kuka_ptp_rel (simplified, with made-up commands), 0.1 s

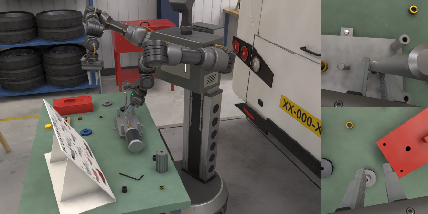R joints 129 55 -119 129 -71 14 -58, 444 -330 1004, 13 11 -99, 65 -76 0, 27. L joints 107 -10 -114 123 -59 -32 0, 415 -79 897, 41 -34 -85, -64 -77 0, 18. Torso joints 691. Base. Camera 1262 1070 1633, -62 -65 -45, -72 69 -1

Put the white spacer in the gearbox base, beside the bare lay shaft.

R: PTP_REL {A1 -0.02, A2 0.00, A3 -0.01, A4 -0.05, A5 0.01, A6 0.00, A7 -0.05}
L: PTP_REL {A1 -0.09, A2 0.05, A3 -0.05, A4 -0.10, A5 0.06, A6 -0.02, A7 -0.16}
L: GRIP(0.0)
